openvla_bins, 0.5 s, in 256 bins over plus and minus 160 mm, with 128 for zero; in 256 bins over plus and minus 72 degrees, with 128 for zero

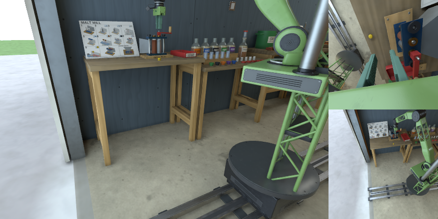R -40 -585 1353, -3 92 39, -44 -36 82, 34. Base. Camera 1018, 1 -92 -40

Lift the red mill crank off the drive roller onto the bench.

125 104 199 127 128 129 83 128 128 128
